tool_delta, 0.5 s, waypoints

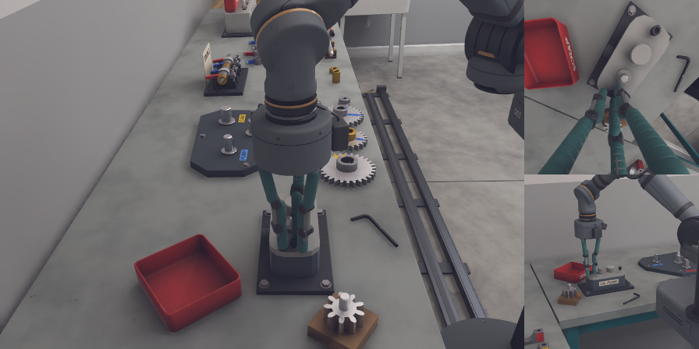R 24 438 513, 0 100 0, 33 0 95, 19. Camera 520, -3 54 84, 100 5 0

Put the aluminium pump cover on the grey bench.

R500500476500500500500
